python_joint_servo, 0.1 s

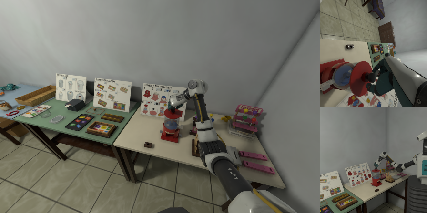R joints 49 21 88 59 -104 -81, 605 -267 255, 48 -1 -88, 0 100 -1, 22, tips 15 21 124, 15 73 125, 6 44 74, -10 41 66, -21 39 59. Torso joints 364. Base. Camera 90 -29 681, 78 -22 -59, -27 -96 0
arm.servo_j([0.853, 0.373, 1.531, 1.028, -1.812, -1.416])
arm.gripper.move(0.022)
arm.move_thumb(0.015, 0.021, 0.124)
arm.move_index(0.015, 0.073, 0.125)
arm.move_middle(0.006, 0.044, 0.074)
arm.move_ring(-0.010, 0.041, 0.066)
arm.move_little(-0.021, 0.039, 0.059)
torso.move(0.364)
base.move(0.000, 0.000, 0.000)

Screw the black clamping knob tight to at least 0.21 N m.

arm.servo_j([0.949, 0.382, 1.356, 1.139, -1.921, -1.649])
arm.gripper.move(0.023)
arm.move_thumb(0.016, 0.020, 0.124)
arm.move_index(0.015, 0.071, 0.125)
arm.move_middle(0.006, 0.044, 0.075)
arm.move_ring(-0.010, 0.041, 0.065)
arm.move_little(-0.022, 0.039, 0.059)
